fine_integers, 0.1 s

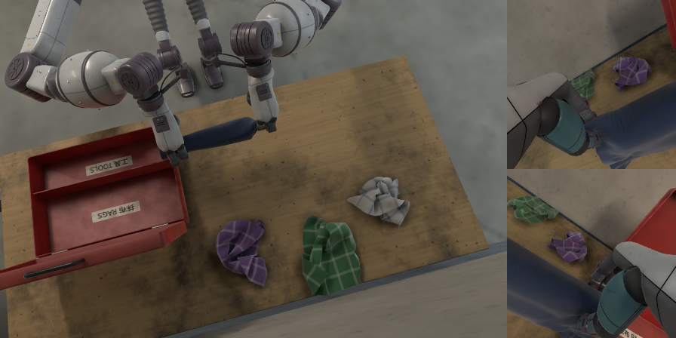R 843 -101 1011, 0 0 -100, 100 -5 0, 37, tips 20 23 153, 30 81 155, 6 81 155. L 850 147 1025, 1 0 -100, -100 -4 -1, 0, tips 23 -45 154, 31 -65 155, 8 -63 155. Base. Camera 1278 23 2020, -29 6 -96, 30 95 -4
84336,-10103,101140,22714,21676,-81,3735,2042,2315,15332,3041,8095,15533,640,8085,15538,84987,14706,102475,-22632,21664,-134,0,2339,-4468,15416,3127,-6495,15483,799,-6267,15536,0,0,0

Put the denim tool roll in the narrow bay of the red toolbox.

84283,-10117,101278,22714,21687,-97,2247,2423,5987,14363,2884,5767,14694,672,6633,14950,84937,14744,102594,-22634,21666,-153,0,2571,-8024,13868,2909,-4365,14460,717,-4961,14813,0,-832,9
